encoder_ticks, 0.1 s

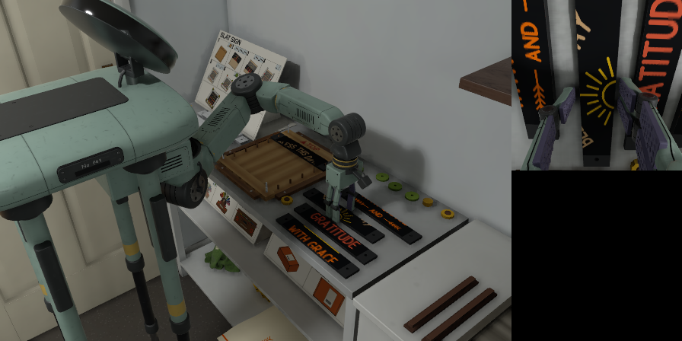R joints -28 107 81 116 70 91 0, 583 -229 21, 0 0 -100, -100 -1 0, 55. Torso joints 570. Base. Camera -187 -972 848, 46 70 -55, 81 -58 -5
1730,3266,2965,3362,2850,3081,2051,55,570,0,0,2048

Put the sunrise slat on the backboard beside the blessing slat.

1730,3266,2965,3362,2850,3081,2051,40,570,0,0,2048
